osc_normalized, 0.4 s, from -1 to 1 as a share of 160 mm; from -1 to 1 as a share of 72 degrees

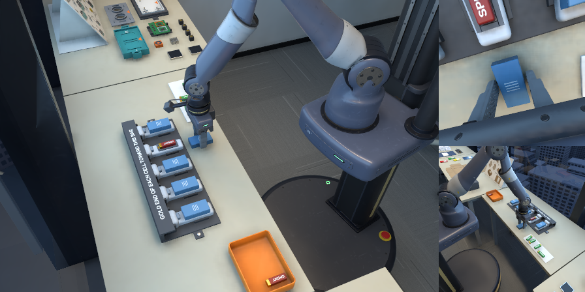R 412 -249 16, -1 0 -100, -20 -98 0, 43. Base. Camera 863 532 933, -38 -57 -73, -83 55 0

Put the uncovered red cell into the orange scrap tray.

[0.004, -0.002, 0.049, 0.000, 0.000, 0.000, 0.18, 0.000, 0.000, 0.000]
